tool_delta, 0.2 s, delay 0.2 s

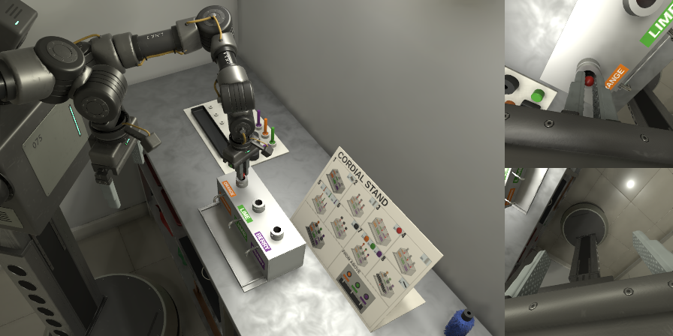R -248 661 607, 0 100 0, -21 0 -98, 110. L -29 1000 944, 0 100 0, -68 0 -73, 12. Base. Camera 1171, 0 72 69, 100 0 0

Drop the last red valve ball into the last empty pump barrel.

R500499500500500500500 L497500511500500500516 B500500500
